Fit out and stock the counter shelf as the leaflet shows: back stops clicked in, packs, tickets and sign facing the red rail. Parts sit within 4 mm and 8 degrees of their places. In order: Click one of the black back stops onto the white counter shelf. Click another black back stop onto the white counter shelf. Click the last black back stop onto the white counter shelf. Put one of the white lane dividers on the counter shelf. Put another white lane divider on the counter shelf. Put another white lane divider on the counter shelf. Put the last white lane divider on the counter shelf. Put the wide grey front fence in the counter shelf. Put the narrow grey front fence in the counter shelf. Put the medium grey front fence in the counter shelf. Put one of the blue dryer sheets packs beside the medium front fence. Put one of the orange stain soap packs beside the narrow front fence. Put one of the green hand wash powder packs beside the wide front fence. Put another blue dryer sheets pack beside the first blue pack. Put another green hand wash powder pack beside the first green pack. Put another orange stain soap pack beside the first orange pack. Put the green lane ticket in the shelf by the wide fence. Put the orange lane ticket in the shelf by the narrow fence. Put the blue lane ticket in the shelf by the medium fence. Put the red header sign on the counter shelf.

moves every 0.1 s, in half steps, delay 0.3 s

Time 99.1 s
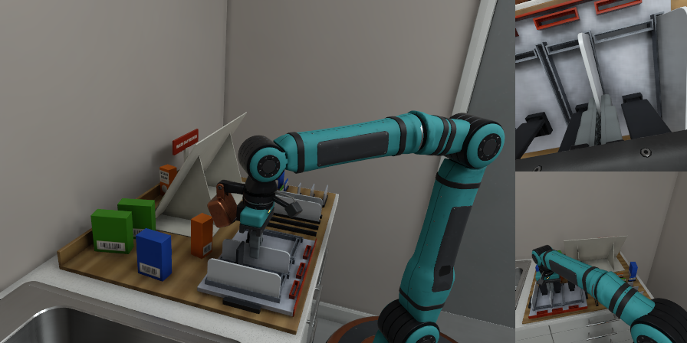C521 R505618434500600500471500404017

R502490501
R502476501
R505452503
R507430508
R517428528
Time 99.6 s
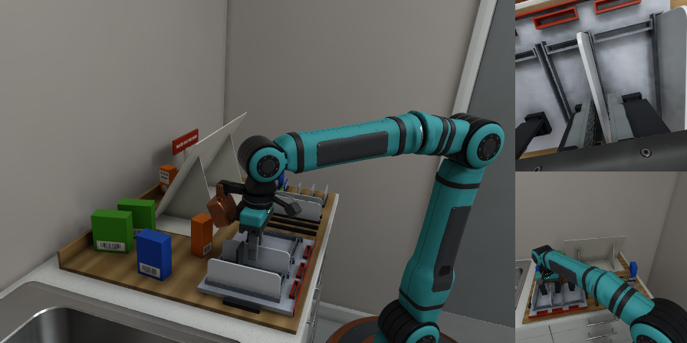C521 R505617434500600500471500404018

R532446557
R547472586500500500504
R553496607
R552508618
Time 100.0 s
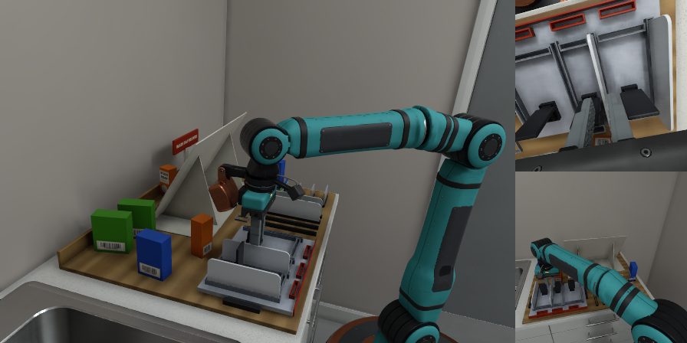C521 R508605439500600500471500404018

R549514623
R546514626
R544514627
R544512625
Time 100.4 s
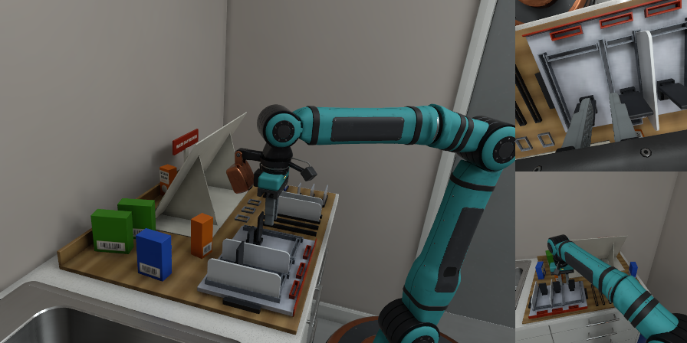C521 R516605457500600499471499404022

R546510624
R545508622
R543504616
R539502601
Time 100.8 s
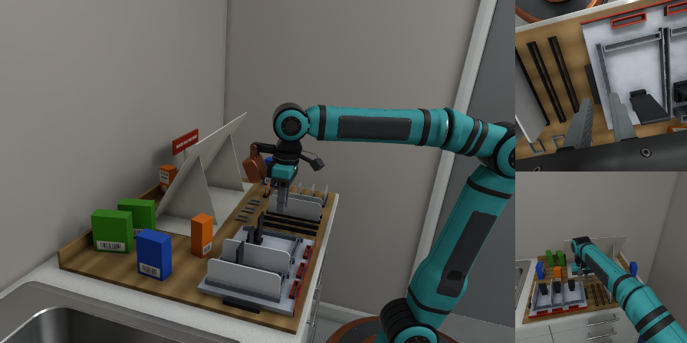C521 R524608480500600499471499404022

R533502582
R524504560
R515506537
R508508520
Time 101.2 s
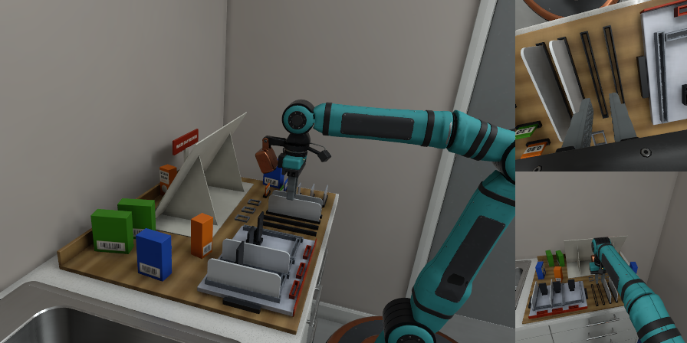C521 R532609502500600499471499404022

hold
hold
hold
R504512499
